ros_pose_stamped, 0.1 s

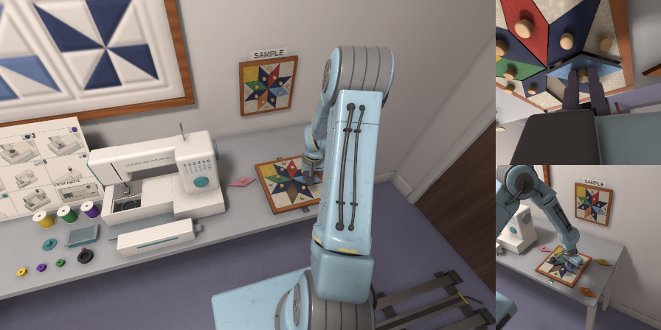R 486 -193 46, 0 1 -100, -27 -96 -1, 13. Camera 16 164 717, 65 -18 -74, -27 -96 0
pose: {position: {x: 0.4859, y: -0.1926, z: 0.0459}, orientation: {x: -0.991, y: 0.134, z: 0.001, w: 0.003}}
gripper: {position: 0.0127}

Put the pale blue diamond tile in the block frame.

pose: {position: {x: 0.4869, y: -0.1929, z: 0.0430}, orientation: {x: -0.991, y: 0.134, z: 0.001, w: 0.003}}
gripper: {position: 0.0099}
